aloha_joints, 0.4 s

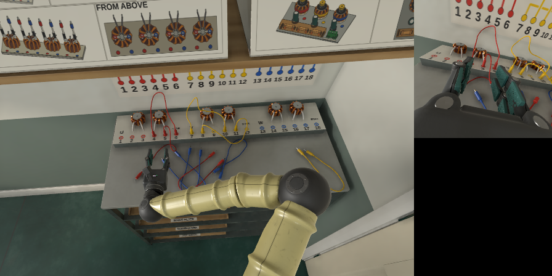R joints 106 23 56 127 4 80 123, 723 71 108, 94 25 -21, 24 -97 -7, 50. Torso joints 592. Base. Camera 302 -233 965, 53 13 -84, 20 -98 -3
[1.849, 0.402, 0.980, 2.217, 0.075, 1.402, 2.152, 0.44, 0.592, 0.000, 0.000, 0.000]

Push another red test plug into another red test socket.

[1.896, 0.397, 1.129, 2.175, 0.627, 1.230, 2.079, 0.44, 0.592, 0.000, 0.000, 0.000]
